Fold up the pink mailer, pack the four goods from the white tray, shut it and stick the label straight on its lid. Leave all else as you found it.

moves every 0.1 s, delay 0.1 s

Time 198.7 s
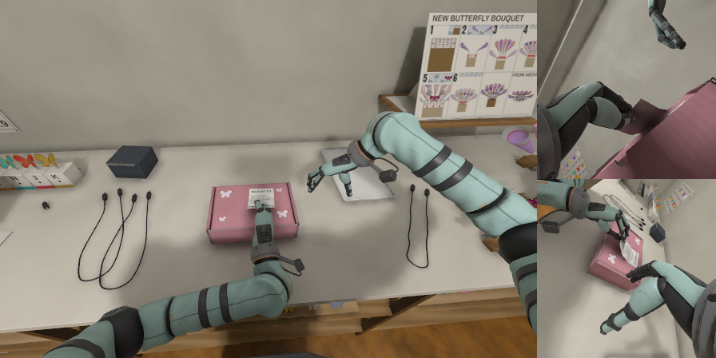C545 R541600336508600497404509527081t513490603i518589604m503590606e607574282 L496610330485544589508590457000t512463603i518457605m502456606e432615261

R448512512
R446513512
R447513512
R451512510502500500500 Lm504513492
R469514505
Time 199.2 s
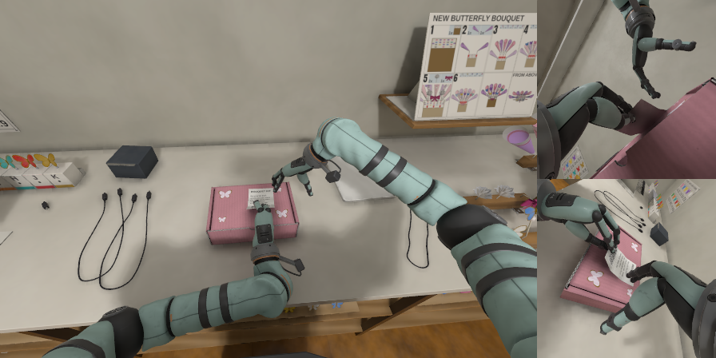C545 R516607343509600496404509527081t513490603i518589604m503590606e587578293 L496610329485544588508590457000t512463603i518457605m501456606e432615261

R489516501e488514498
R499513499
R501509499
R500507499
R500508500
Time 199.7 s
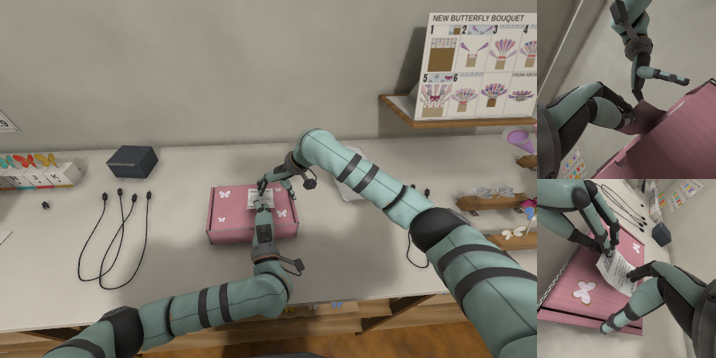C545 R507614345508600498404508527081t513490603i518589604m504590605e580583294 L496610330485544589507590457000t512463604i518457605m501456606e432615262

R500508500
hold
hold
Lm504514492
hold
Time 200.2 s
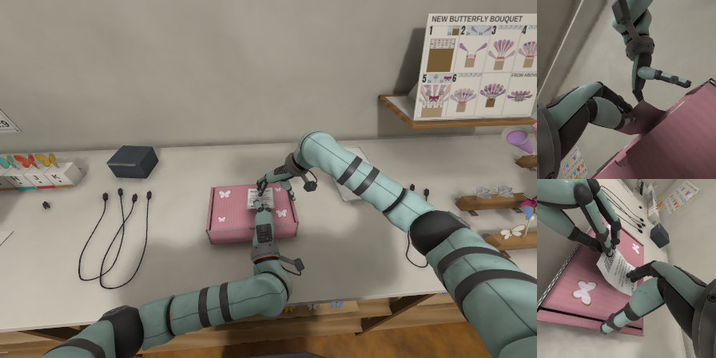C545 R507615346506600499404505527081t513490603i518589604m504589604e580584294 L496610330485544589507590457000t512463604i518457605m501456606e432615262

hold
L499498500500500500500t504477488i498516492m502510494
L499497500t501493497i499505498m501503498
Rm499501502 L499497500t500501500i500499500m500499500
L499497500t500501500i500498500
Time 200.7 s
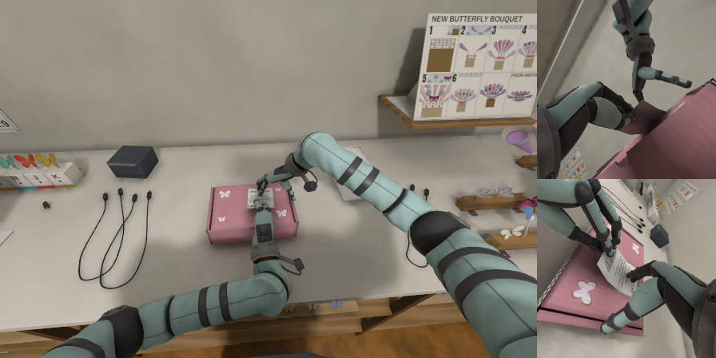C545 R507615346505600500404505527081t513490603i518589604m504589604e580584294 L496609330485544589507590457000t512464604i518457605m501456606e432615262

Lt500501500i500498500m499498500
L499497498t500502500i500498500m499497500
L500497495t500506500i500494500m500493500
Rm499502502 L500497491t500511500i500491500m501491500
L501498485t500510499i500492500m501493499
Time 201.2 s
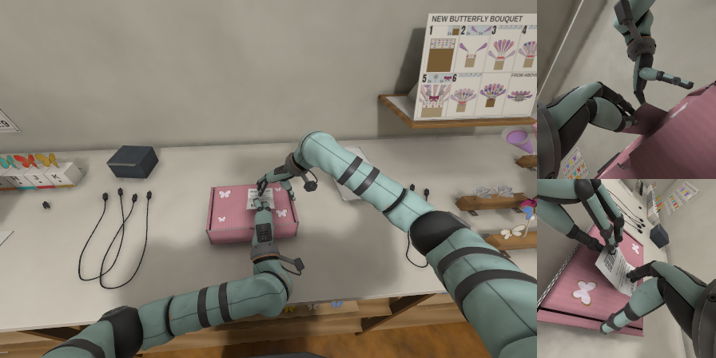C545 R507615345505600500404505527081t513490603i518589604m504589605e580584294 L496609330485544589507590457005t512470605i518454606m501451606e432616262

L502498479t500506498m502497499
L502498475
Rm497500501 L499496474
Rm496498501 L480487479t499499499e480503488
Rm496496501 L457479490499501500500t499498500e457494495
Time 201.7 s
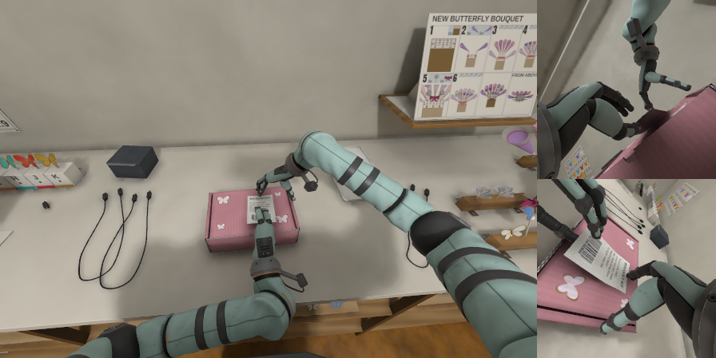C545 R507615345505600500404505526081t513490603i518589604m506594605e580584294 L497608320485544589507590457023t513481604i518446606m503445605e432620255

Rm496493502 L445480500497504500500e441483500
Rm496492502 L441483506495506500500t499498501e432471504
Rm496492502 L440484508494507499500t500498501e428458504
Rm496492502 L442485508495507499500t500498501e428446500
Rm496492503 L443485508495507500500t500498500
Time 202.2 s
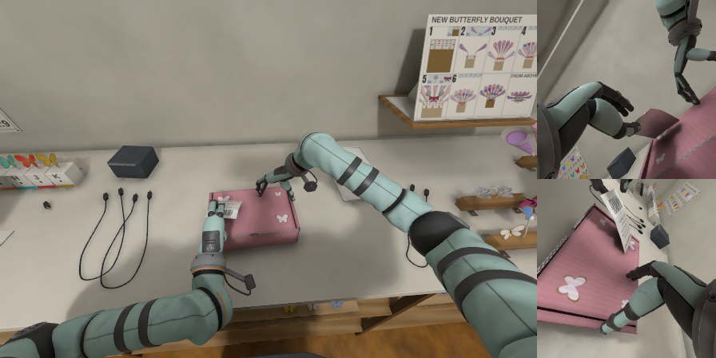C545 R507615346505600499404505526081t513489603i518589604m504593604e580584294 L469599319493550586504587450021t512479604i518446606m503445605e400607255

Rm496491503 L447485508494506500500t500498500
L467490505496503500500
Rm496490502 L489496502
hold
Rm497490502
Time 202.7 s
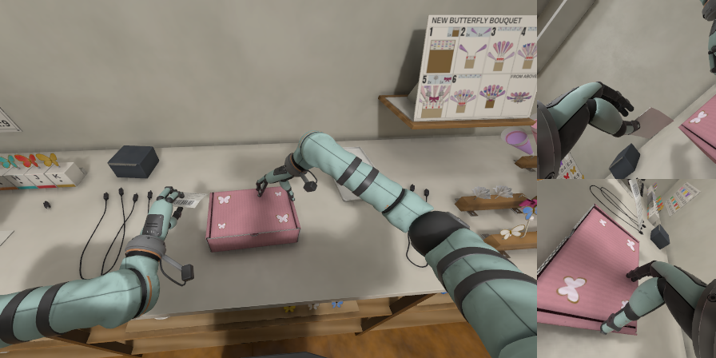C545 R507615346505600499404505526081t513490603i518589604m503592605e581584295 L448594322501556583499583444018t512476604i518446606m503445605e377581251

Rm497489503 L502499500500500500500t501500500
hold
Lt501501500
Rm497488503
hold
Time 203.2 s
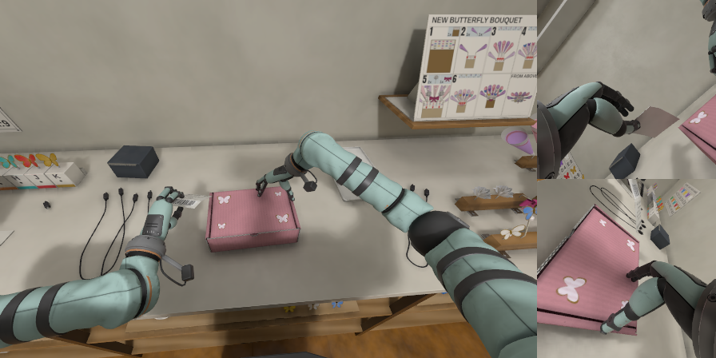C545 R507615346505600499404505526081t513490603i518589604m503592605e581584295 L448594322501556583499583444018t513476604i518446606m503445605e377582251

hold
Rm497487502
Lt499500500
Rm497486502
hold
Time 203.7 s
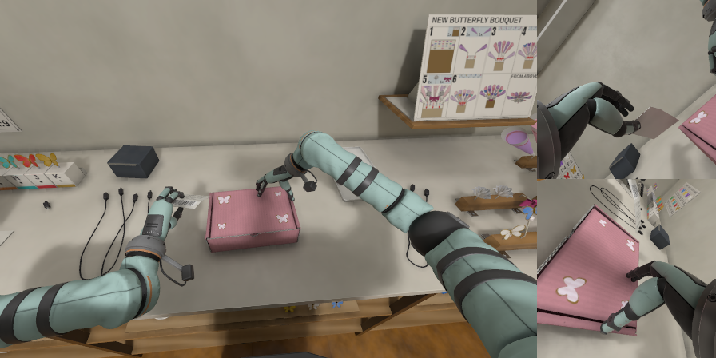C545 R507615346505600499404505526081t513490603i518589604m503591605e581584295 L448594322501556583499583444019t513477604i518446606m503445605e377582251

hold
hold
hold
Rm498486503
hold
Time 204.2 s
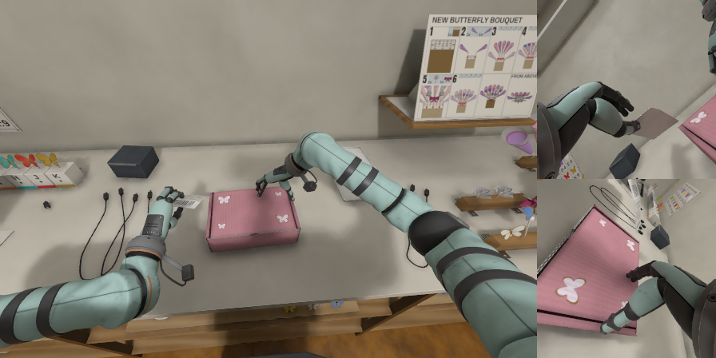C545 R507615345505600499404505526081t513490603i518589604m503591605e581584295 L449594322501556583499583444019t512477604i518446606m503445605e377582251

R505504501m498485503 L503499501
R505496501m498485502 L508499501500499500500
R507487499 L515499502500498500500
R514480494m500495500 L523498503500497500500t500500501
R523478487499500498500m501509499 L530498502500496500500
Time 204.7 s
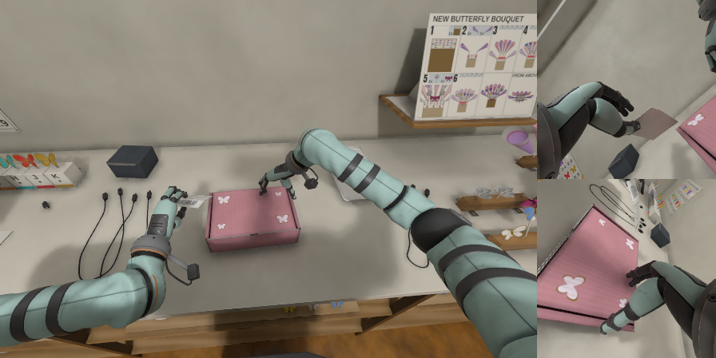C545 R508612345507600498404507527081t513490603i518589604m501578607e581582294 L451594322500556583500583444019t512477604i518446606m503445605e379585252

R534480481499499498500m502512499 L536498501500495500500
R543483478499498498500m502510498 L540498502500494500500t501500500
R547484477498498498500m501505499 L541498504501494499500
R541485480498499498500 L540498505501494499500t501500499
R522491489 L539499504500494500500
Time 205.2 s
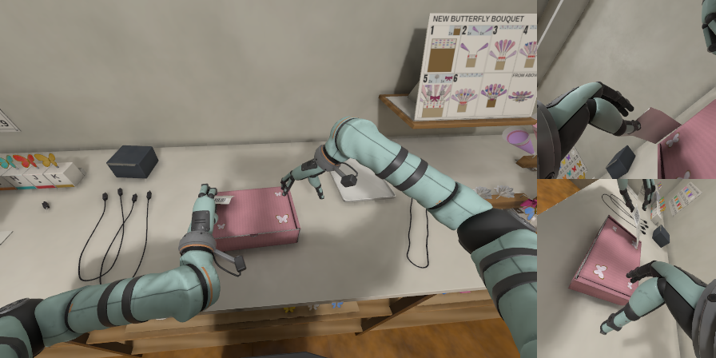C545 R527603335511599498404511525081t513490603i518589604m503589605e599576288 L470594324492556582507583444019t513477605i518446606m503445605e403603262

R506497496 L538499503500495499500e551514510
L535499504500495499500e546508509
L531499503500496499500
L525502502500497500500t499500500
L518504501500498500500
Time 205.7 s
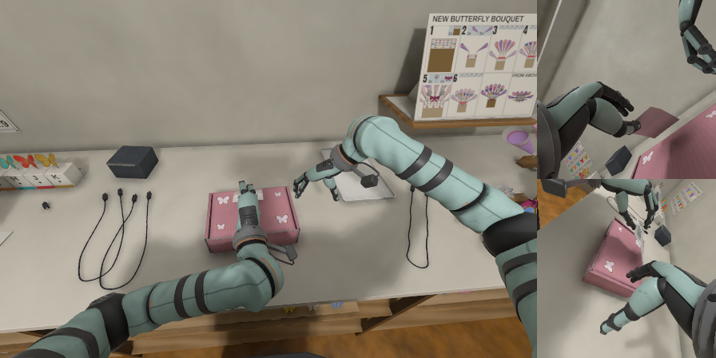C545 R532601333512599497404512525081t513490603i518589604m503590606e603573285 L490594327484556581513583445019t513477604i518446606m503445605e430612266

L511503500500499499500
L505501499
L501500499500500500500
L499499499
hold
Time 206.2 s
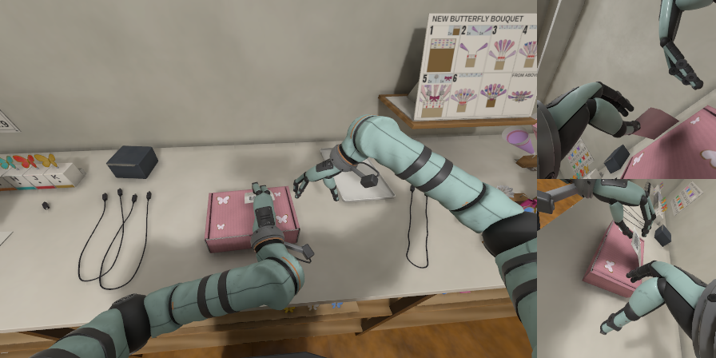C545 R532601333512599497404512525081t513490603i518589604m503590606e603573285 L496596327482556581515583446019t513477604i518446606m503445605e437613266

hold
hold
hold
hold
R498498499 Lt500499500
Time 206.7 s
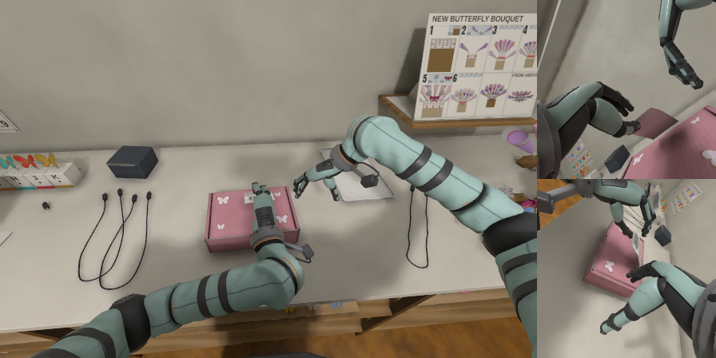C545 R532601333512599497404512525081t513490603i518589604m503590606e603573285 L496596327482556581515583446019t512477604i518446606m503445605e437613266

hold
hold
hold
L498503498500501500500
L498508497
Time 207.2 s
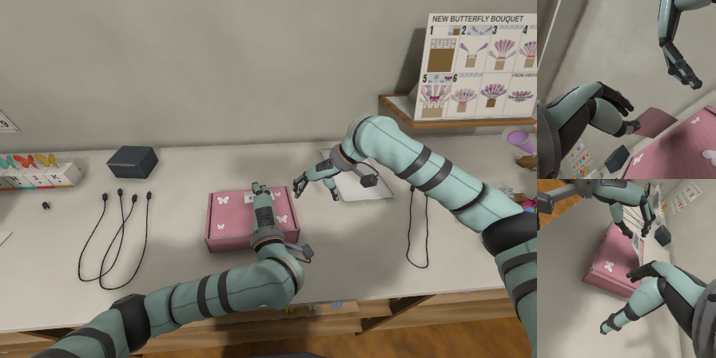C545 R532601333512599497404512525081t513490603i518589604m503590606e603573285 L496596327482556581515583446018t513476604i518446606m503445605e437613266

L498507497500501500500t500501501
L499504498
L500505496
L500508493
L500510492
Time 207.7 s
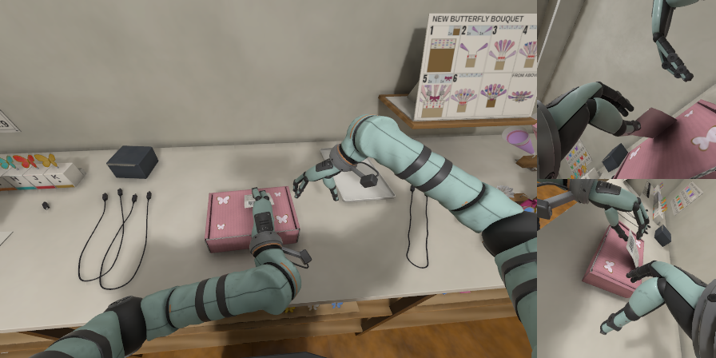C545 R532601333512599497404512525081t513490603i518589604m503590606e603573285 L496600326483556581514583445019t513477605i518446606m503445605e435613265

L500510492t500500499
L500510494
L500511495e497501500
L499510496
L499508497
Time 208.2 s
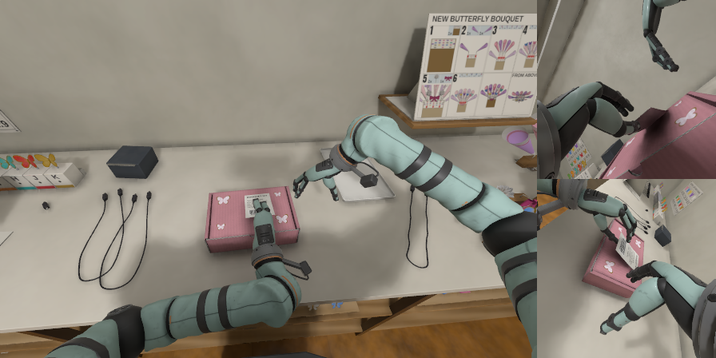C545 R532601333512599497404512525081t513490603i518589604m503590606e603573286 L496606323483556581514583445019t513477604i518446606m503445605e434615262

L499505498
hold
L499500499
hold
hold
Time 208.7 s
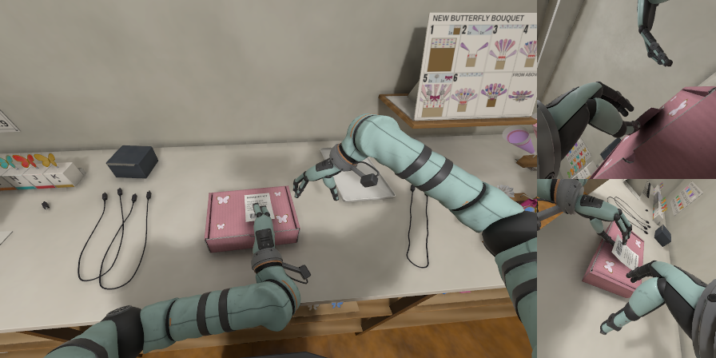C545 R532600333512599497404512525081t513490603i518589604m503590606e603573285 L496609323483556581514583445019t513477604i518446606m503445605e433615262

Lt501499500
R497499499
R482504503500499500500
R466509507501499501500e471513514
R459511509501499501500e466515515
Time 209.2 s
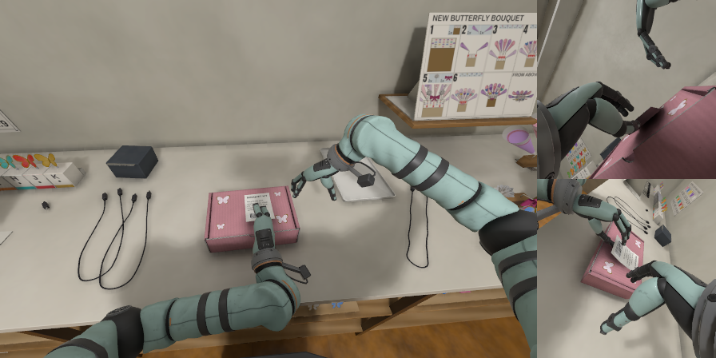C545 R529602334511599496404512524081t513490603i518589604m503590606e600574287 L496609323483556581514583445019t513477604i518446606m503445605e433615262

R458511509501499501500
R458511508501499502500 Lt499500500
R461511508
R476514504 Lt499501500
R491516500
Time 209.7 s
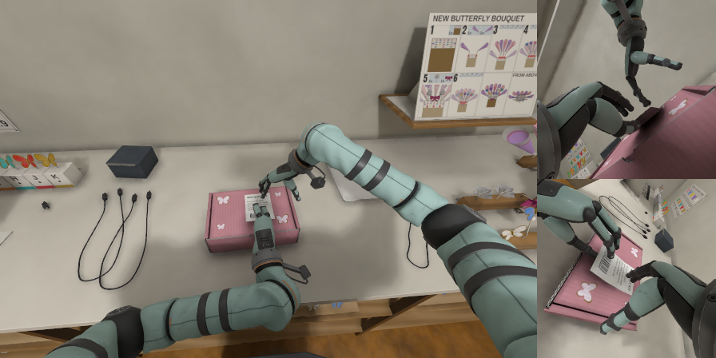C545 R507609339509600497403510522081t513490603i518589604m503590606e582580295 L496609323483556581514583445018t513476604i518446606m503445605e434615261

R498513499
R500509499
R501507499501500500500
R500508499
R500508500
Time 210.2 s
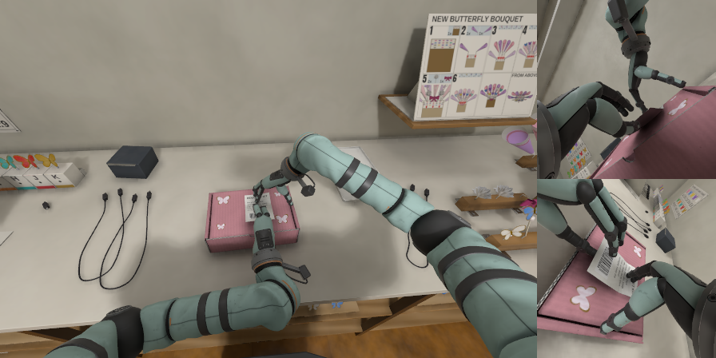C545 R505614340508600499403508523081t513490603i518589604m503590605e580584294 L496610323483556581514583445019t512477604i518446606m503445605e433615262

Lt500500501
hold
hold
Rm500501502
hold
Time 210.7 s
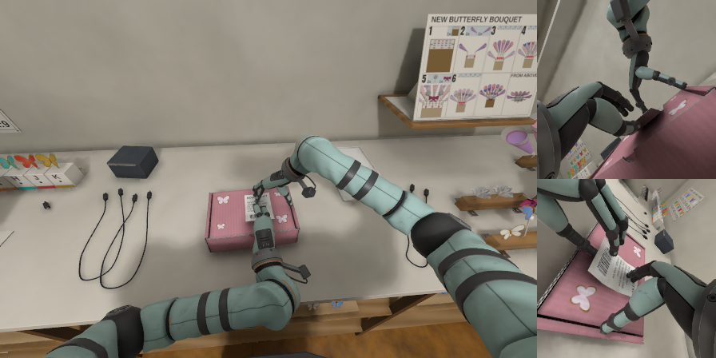C545 R505615340506600500403506522081t513490603i518589604m504589604e581585294 L496610323483556581514583445019t512477605i518446606m503445605e433615263

Lt501499499
hold
Rm499502502
hold
hold
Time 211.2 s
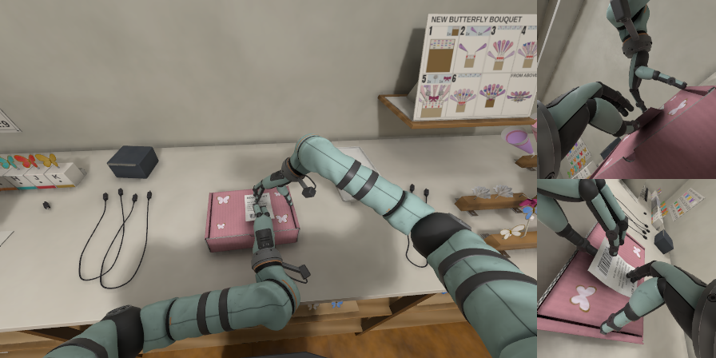C545 R505615340506600500403506522081t513490603i518589604m504589605e581585294 L496610323483556581514583445018t513476604i518446606m503445605e433615263

Lt501501500
Rm499503501
hold
L500498498
L500498496
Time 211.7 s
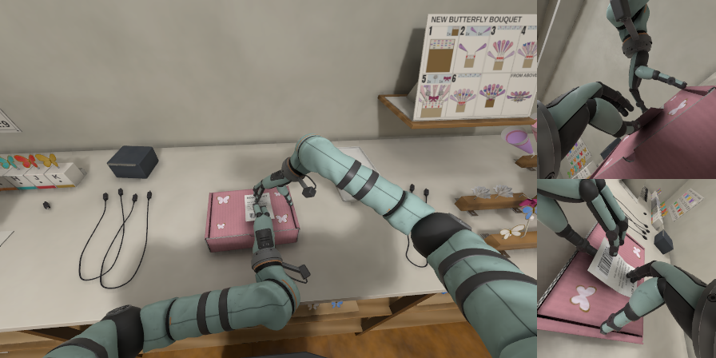C545 R505615340506600500403505522081t513490603i518589604m504589606e581585294 L496610323483556581514583445019t513477604i518446606m503445605e433615263

L500497495
Rm499504500 L500497494
R499499500500500500500 L499500502t499499500
hold
Rm500501500
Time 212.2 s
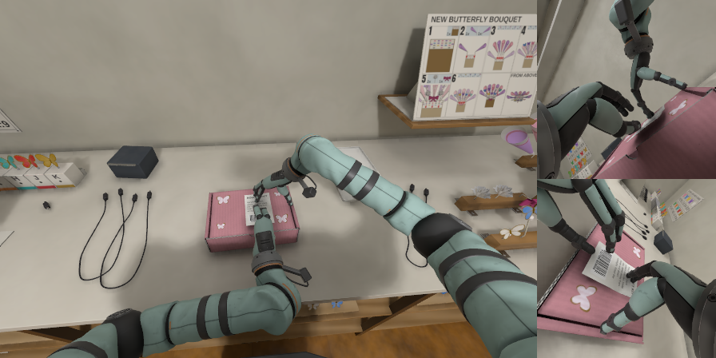C545 R505614340504600500403504522081t513490603i518589604m503591606e581585293 L496609322483556581514583445019t513477604i518446606m503445605e434616262

Rm500498500
hold
hold
R501498499499500498500m500498500 L498491496t500505500i500495500m500495500
R501498499498500497500 L493484493t500511500i500489500m500489500
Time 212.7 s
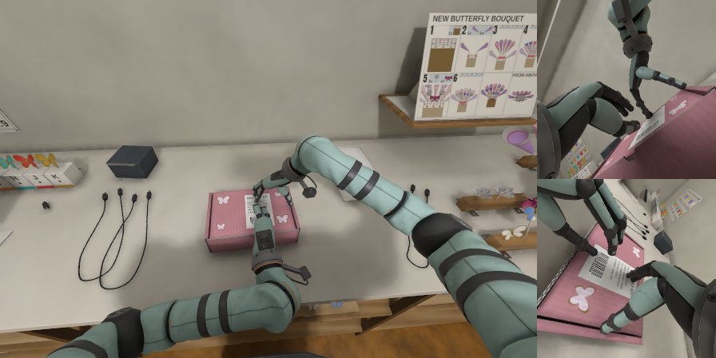C545 R505614340505600500403505522081t513489603i518589604m503591605e581585293 L496609322483556581514583445018t513476604i518446606m503445605e434616261

R500500499 L477483492500502501500t500515500i500484500m500485500
R499502499m500498500 L460485493501504501500t500516500i500483500m500484500
L450486494501505500500t500512500e439482501
Rm501497500 L445487495501506501500
R500501499 L443487496500506501500
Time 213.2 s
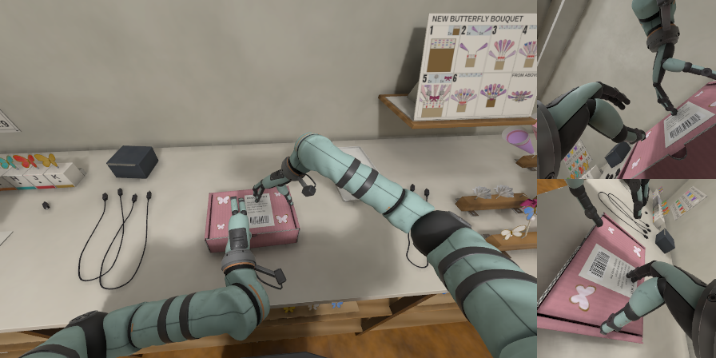C545 R505614340507600499403507522081t513489603i518589604m503590605e581584294 L481602319487556582510583445055t512494605i518426606m503427605e416613260

Rm501498501 L443486495500506501500
L444486495500506501500
L448487495500505501500
L468491497e466460486
L490496499500501500500e490484497
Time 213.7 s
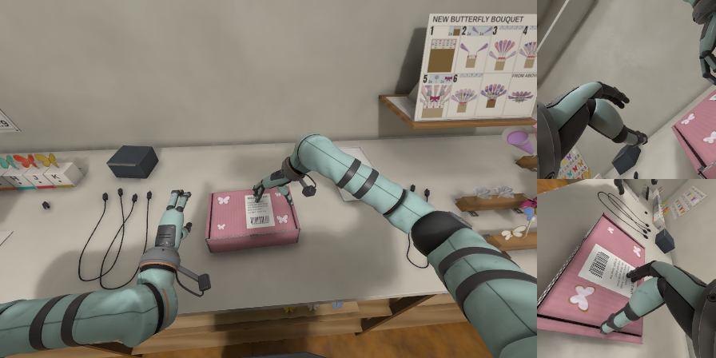C545 R505614340507600499403507522081t513489603i518589604m503590605e581584294 L451595317497556583502583444060t512497604i518424606m503425605e380586253

Rm501498501 L500499500e499497501
Le501501501
Rm501498502
hold
hold
